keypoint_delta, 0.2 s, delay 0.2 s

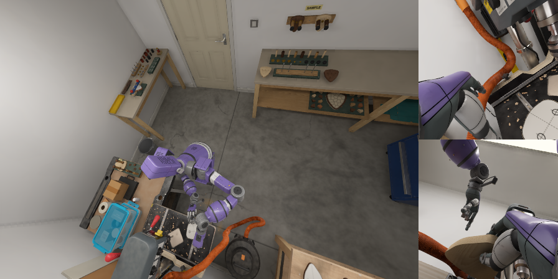R -415 1307 -152, 10 -5 -99, 0 -100 5, 13, tips 16 34 124, 22 62 125, 4 62 125, -12 62 122. L -327 1174 -250, -9 97 -24, 30 26 92, 71, tips 15 12 123, 15 -105 124, 6 -44 75, -10 -40 66. Base. Camera 1553, -20 90 38, 98 21 0

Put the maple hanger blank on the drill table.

R493514511514489503514514502t503532485i498478490m500491496r500495498 L521552501441486526458504541t500491502i500509502m500500500r500500499 B500500500
